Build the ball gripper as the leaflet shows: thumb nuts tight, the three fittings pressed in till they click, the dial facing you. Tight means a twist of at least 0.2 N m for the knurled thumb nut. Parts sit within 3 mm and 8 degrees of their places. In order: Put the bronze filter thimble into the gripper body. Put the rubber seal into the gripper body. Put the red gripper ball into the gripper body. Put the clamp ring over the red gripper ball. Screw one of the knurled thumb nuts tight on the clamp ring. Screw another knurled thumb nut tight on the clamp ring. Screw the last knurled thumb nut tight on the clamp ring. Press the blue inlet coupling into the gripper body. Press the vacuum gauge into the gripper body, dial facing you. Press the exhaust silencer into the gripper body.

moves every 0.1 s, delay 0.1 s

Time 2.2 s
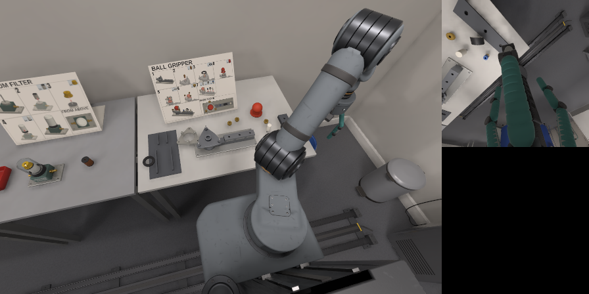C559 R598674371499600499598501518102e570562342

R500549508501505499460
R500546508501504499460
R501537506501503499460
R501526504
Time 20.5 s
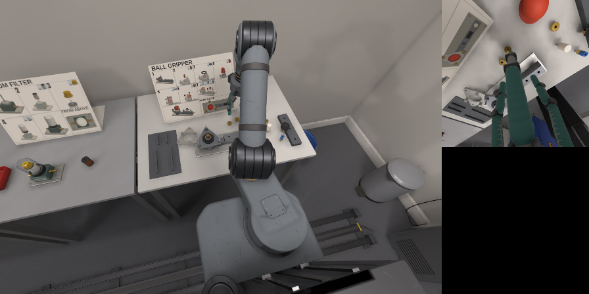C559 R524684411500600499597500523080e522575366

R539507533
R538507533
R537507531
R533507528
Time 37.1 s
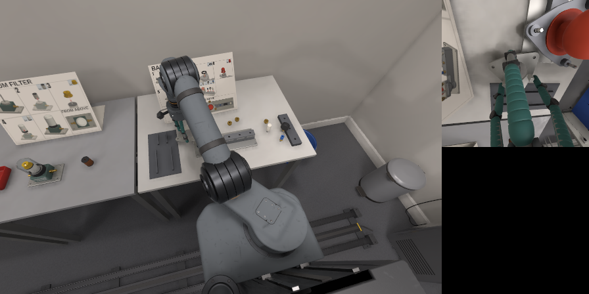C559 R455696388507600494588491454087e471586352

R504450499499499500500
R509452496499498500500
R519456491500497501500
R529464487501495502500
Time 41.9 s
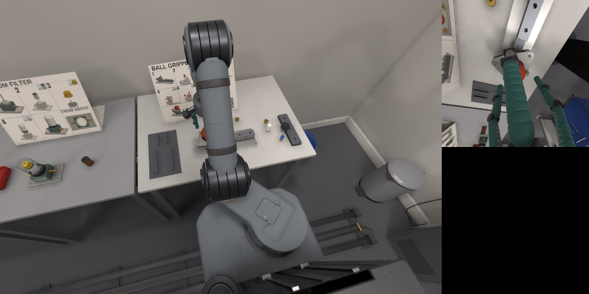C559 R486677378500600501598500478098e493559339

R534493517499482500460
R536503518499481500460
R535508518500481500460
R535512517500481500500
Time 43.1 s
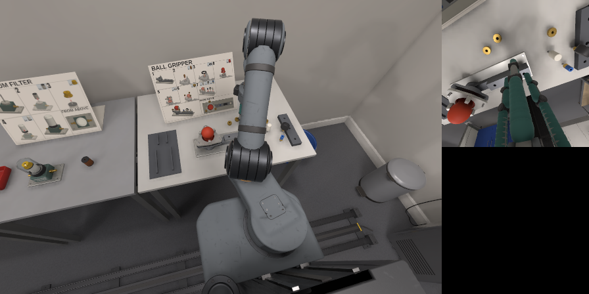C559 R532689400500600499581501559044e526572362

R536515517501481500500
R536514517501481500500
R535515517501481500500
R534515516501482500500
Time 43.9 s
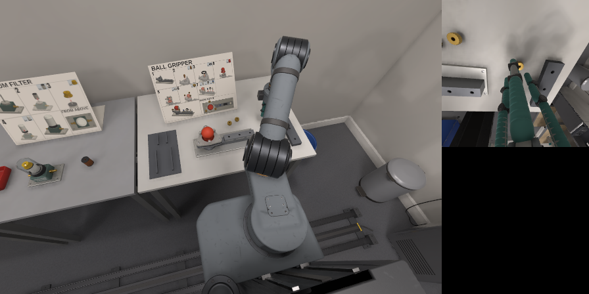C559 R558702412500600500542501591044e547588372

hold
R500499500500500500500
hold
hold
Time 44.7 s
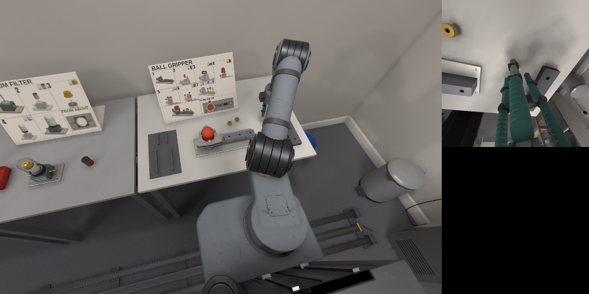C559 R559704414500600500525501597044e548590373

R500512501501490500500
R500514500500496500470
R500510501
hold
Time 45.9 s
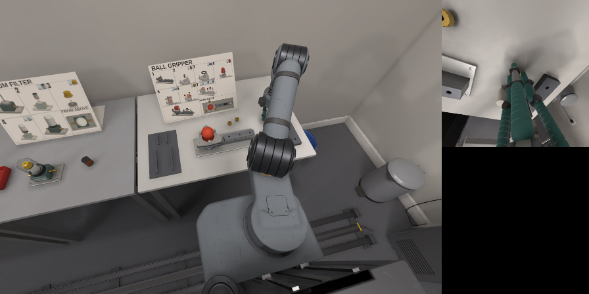C559 R559707414500600500515500599023e548592374

R480480487500487500500
R471480480499482500500
R467482478499479500500
R466485478499478500500
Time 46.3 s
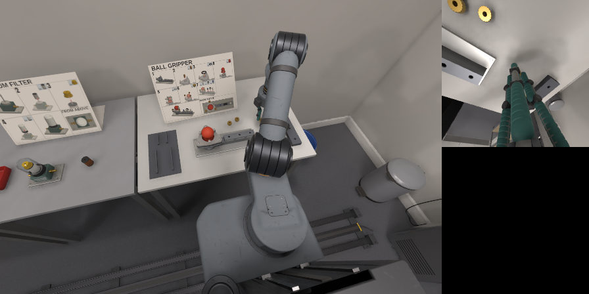C559 R548699406500600501490499599023e541580370

R465487477499478500500
R465488477499478500500
R465488477499478500500
R465488477499478500500
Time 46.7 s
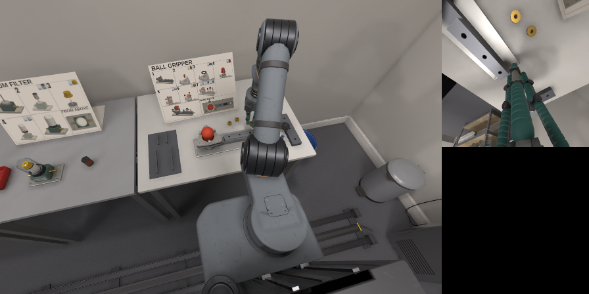C559 R532693396500600501457499590023e530570364

R466489477499478500500
R466489477499478500500e473486484
R466489477499478500500
R465489478499478500500
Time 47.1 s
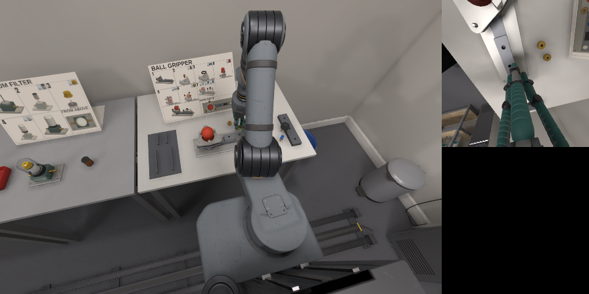C559 R515688385500600501426500568023e519563357

R465489478499478500500
R466489477499478500500
R467490478500479501500
R469491480500481501500
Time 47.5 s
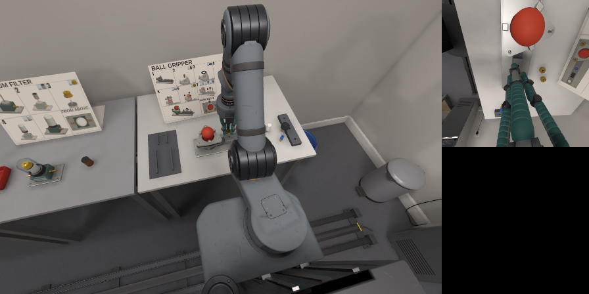C559 R502684376500600501410500544023e508558349

R478496485499486500500
R487500491499492500500
R494501497499496500500
hold
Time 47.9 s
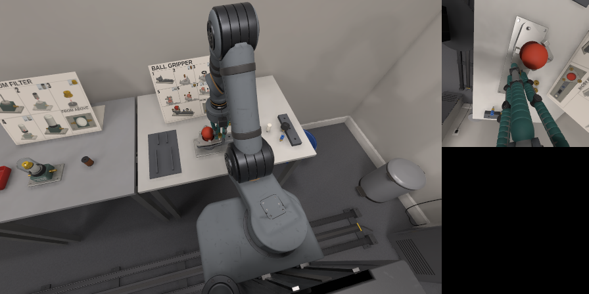C559 R495683372500600500405500530023e503557346

hold
R501500500
R501502500
R501503500
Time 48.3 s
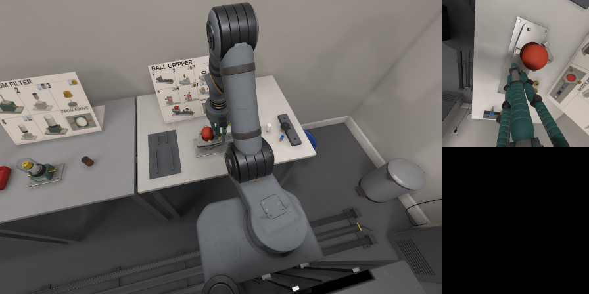C559 R496683372500600500404500530023e503557347

R500504500
R500504500
R500504500
R500504500
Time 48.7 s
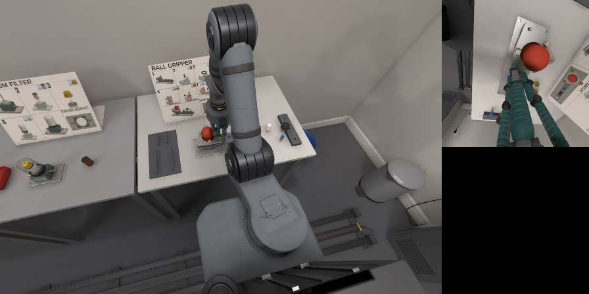C559 R496685372500600500404500530023e503558348

R500504500
R500504500
hold
hold
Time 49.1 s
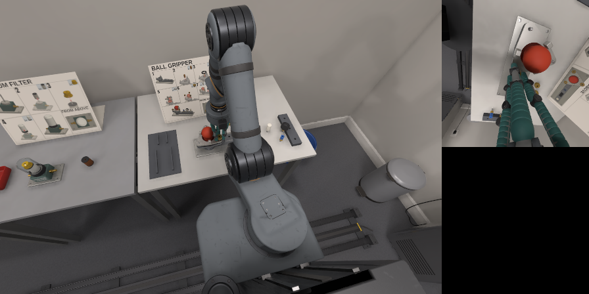C559 R496686372500600500405500530023e503559349

hold
R501500500500524500500
R501500500500549501500
R500500500500557500500
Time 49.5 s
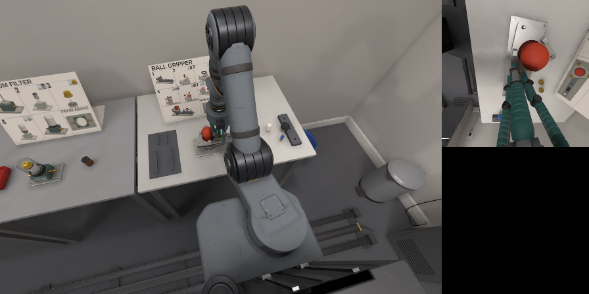C559 R496686372500600500421500562023e503559349

R500500500500557500500
R500500500500558500500
R501500500500558500500
R501501500500558501500
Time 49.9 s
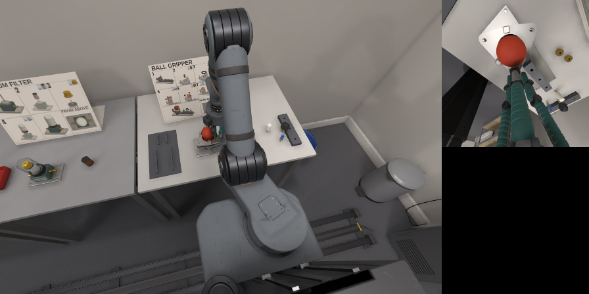C559 R496686372500600500497500600023e501560348

R501501500500558501500
R501501500500558500500
R501500500500558500500e495503493
R501501500500558500500
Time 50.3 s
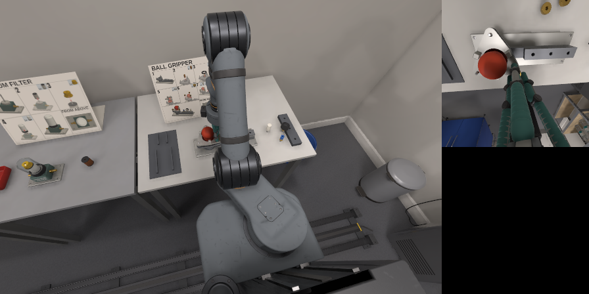C559 R496687372500600500575500566023e500561345

R501501500500557500500
R501501500500557500500
R501501500500558500500
R501501500500558500500
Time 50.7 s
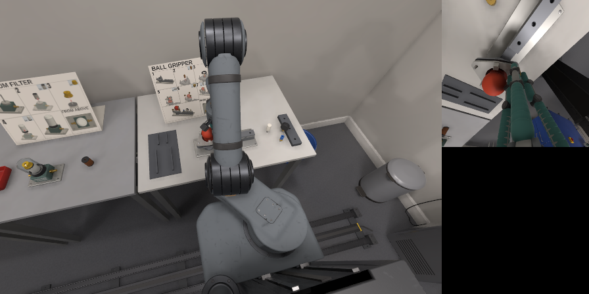C559 R496687372500600500599500484023e498562343

R501501500500557500500
R501501499500558500500
R501501499500558500500
R501501499500557500500
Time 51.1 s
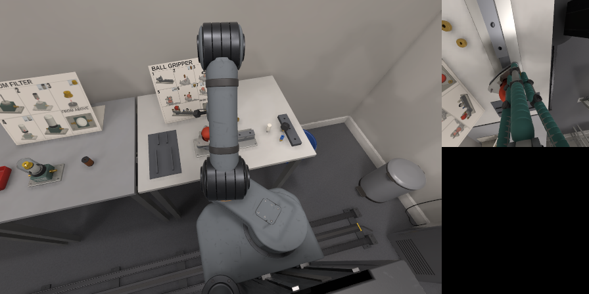C559 R496687372500600500551500414023e498563342

R501501499500558500500
R501501499500558500500
R501501499500553500500
R501501499500533500500
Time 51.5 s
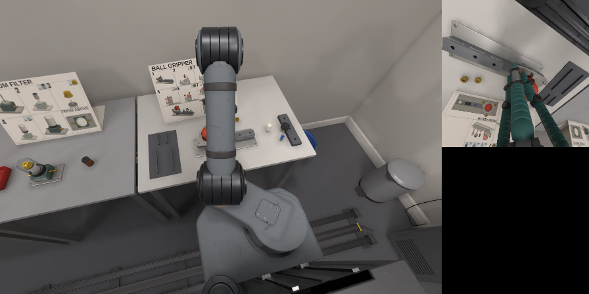C559 R496687372500600500469500405023e497564340

R501501499500512500500
hold
hold
R500500500
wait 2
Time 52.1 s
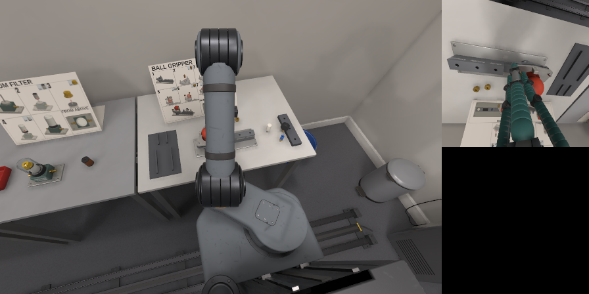C559 R495687372500600500459500409023e497564340

hold
R500500500500500500510
R500500500500500500507
hold
hold
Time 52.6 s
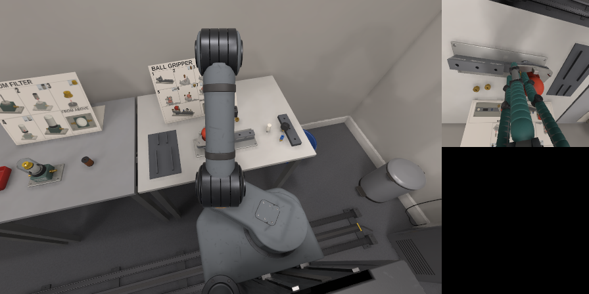C559 R495687372500600500459500409030e497564340

R500499500500491500500
R500496500500470500500
R501493500500453500500
R501493500500447500500
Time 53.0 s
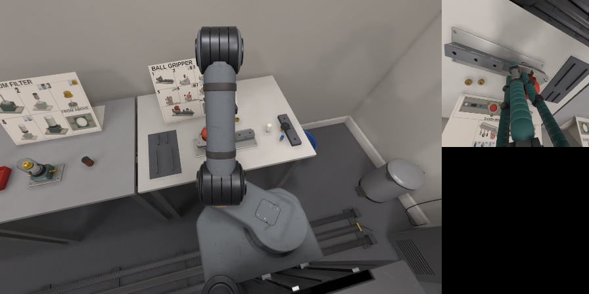C559 R496685372500600500498500400030e497563339

R502494500500445500500
R502497499500445500500
R502499499500445500500
R501501500500446500500
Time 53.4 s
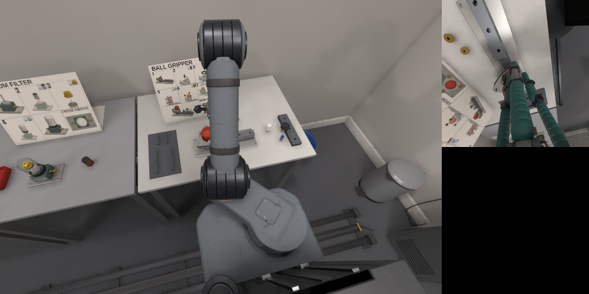C559 R496683372500600500573500432030e499560340

R500500500500446500500
R500500500500445500500
R500500500500445500500
R500500500500445500500
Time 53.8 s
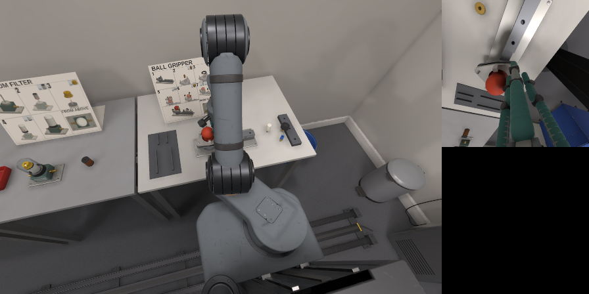C559 R496684372500600500600500508030e500559342

R500500500500446500500
R500500500500446499500
R500500500500446499500
R500500500499445500500
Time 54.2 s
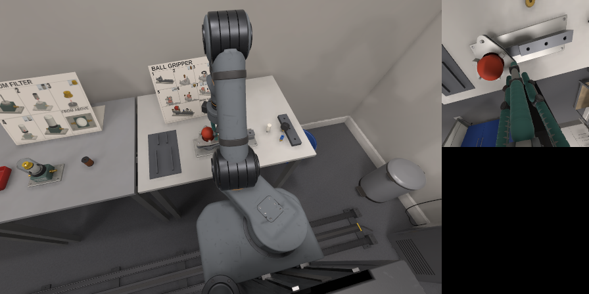C559 R496684372500600501561499579030e501558344

R500500500499446500500
R501500500500446500500
R500500500500445500500
R499500500500445500500
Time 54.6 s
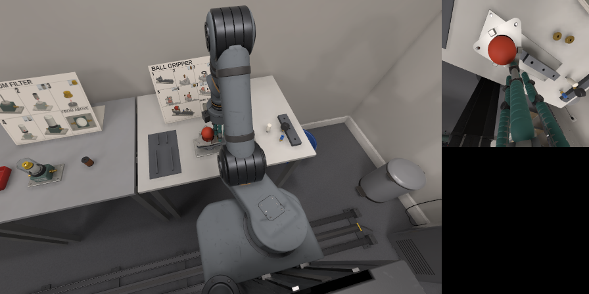C559 R497684372500600500483500599030e502557346

R498501501500446500500
R498504501500446500500
R498506500500445500500
R499507500500446500500
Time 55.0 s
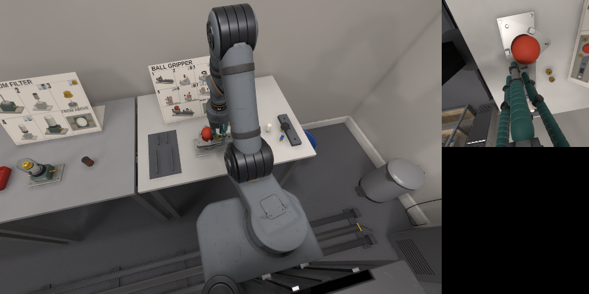C559 R496685372500600500411500545030e503558348

R500506500500452500500
R500503500500467500500
R500501500500482500484
R499500500500492500500
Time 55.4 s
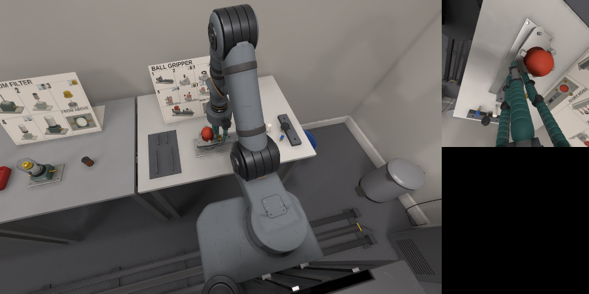C559 R496687372500600500400500502026e504559350

hold
hold
hold
hold
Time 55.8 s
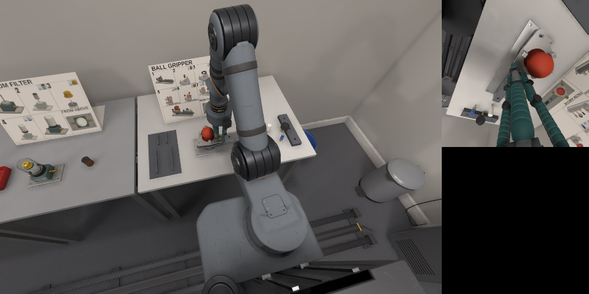C559 R496687372500600500400500502023e504559350

R500500500500509500500e497500498
R500500500500531500500
R500500500500549500500
R500500500500555501500
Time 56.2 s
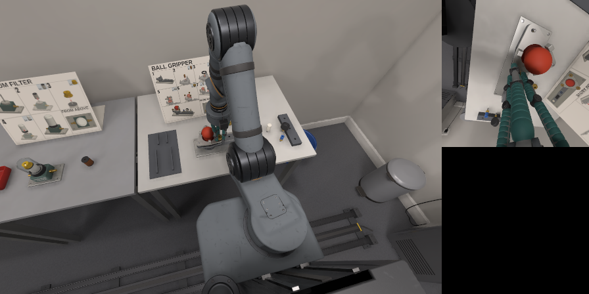C559 R496686372500600500414500551023e503559349

R500500500500556501500
R500500500500556501500
R500500500500556501500
R500500500500557501500
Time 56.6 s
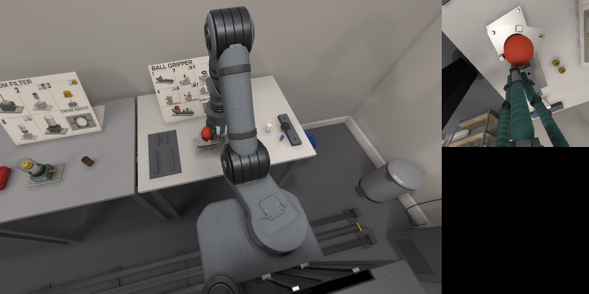C559 R496686372500600500471500596023e502559348

R500500500500557501500
R500500500500556501500
R500500500500556501500
R500500500500556501500
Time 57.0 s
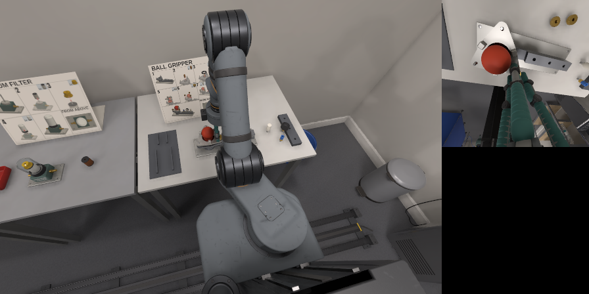C559 R496687372500600500554500584023e500560347

R500500500500556501500
R500500500500556501500e496503493
R500500500500556500500
R500500500500556500500
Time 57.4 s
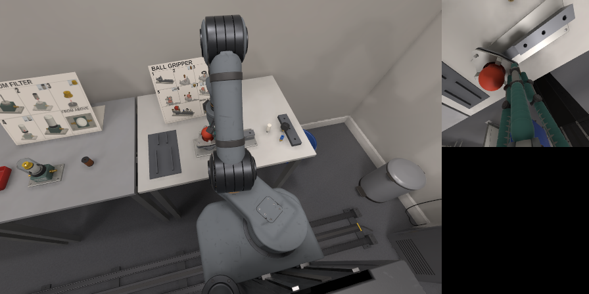C559 R496687372500600500599500515023e499562345

R500500500500556500500
R500500500501556500500
R500500500501556500500
R500500500500556500500
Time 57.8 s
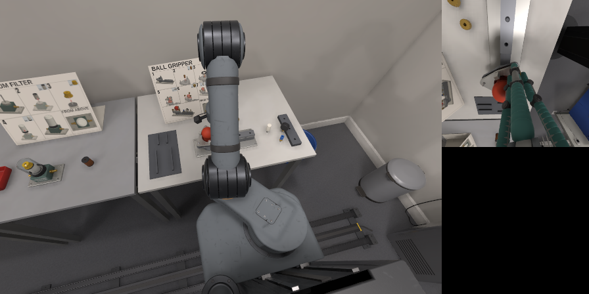C559 R495687372500600500576500435023e498563343

R500500500500555500500
R500500500500556500500
R500500500501556500500
R500500500501556500500
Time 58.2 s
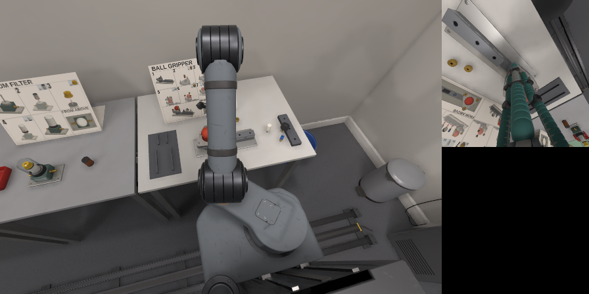C559 R495687372500600500491500400023e497564341

R500500500500547501500
R500500500500525500500
hold
R500500500500501500500
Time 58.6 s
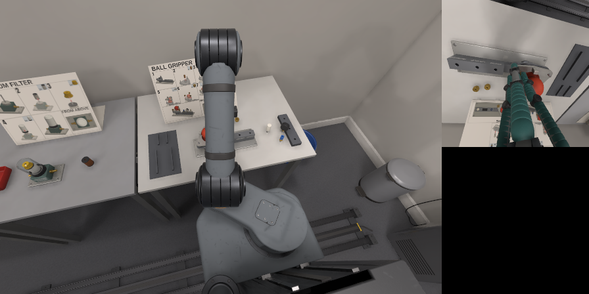C559 R495687372500600500459500409023e496564340

hold
hold
R500500500500500500510
R500500500500500500507
hold
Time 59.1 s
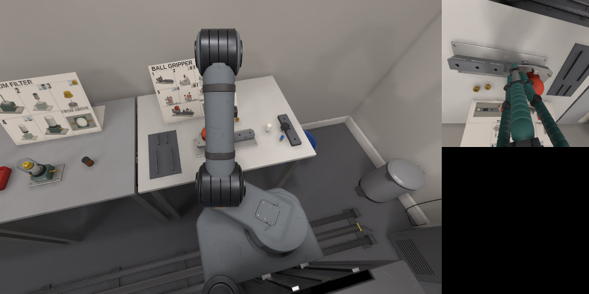C559 R495687372500600500459500409027e496564340

hold
R500499500500491500500
R500496500500470500500
R501494500500453500500
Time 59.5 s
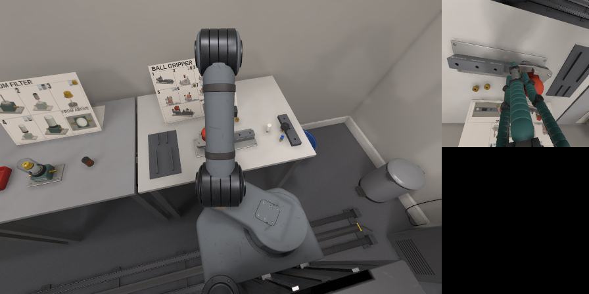C559 R495687372500600500470500405030e497564340

R502493500500446500500
R502494499500445500500
R502497499500445500500
R502500500500445500500
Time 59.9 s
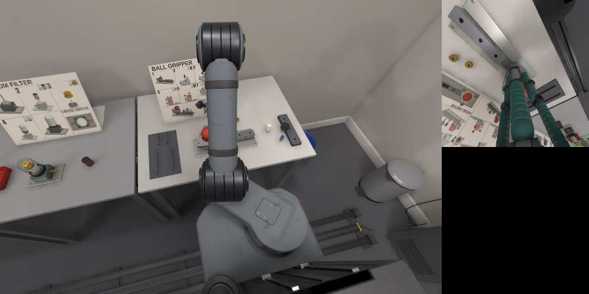C559 R496684372500600500548500412030e498561340

R501501500499445500500
R500500500499446500500
R500500500500446500500
R500500500500446500500
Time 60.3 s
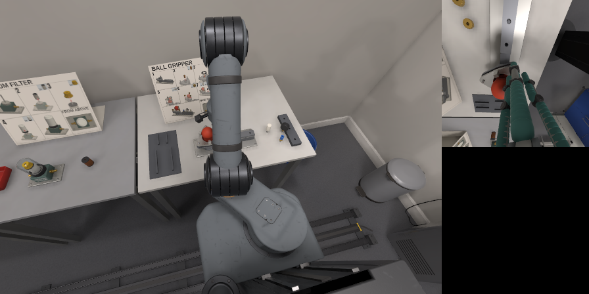C559 R496684372500600500597500476030e499560342

R500500500500445500500
R500500500500445500500
R500500499500446500500
R500500500500446500500
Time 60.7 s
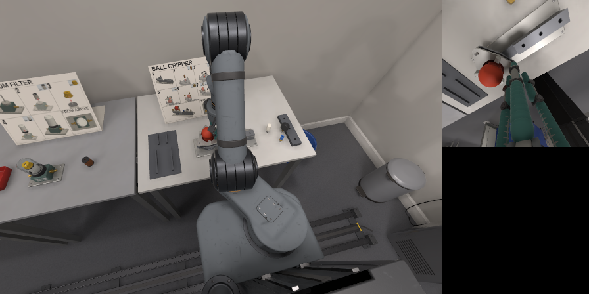C559 R496684372500600501576500564030e501558344

R500500500499445500500
R500500501499445500500e502500501
R500500500500446500500
R499500500500446500500
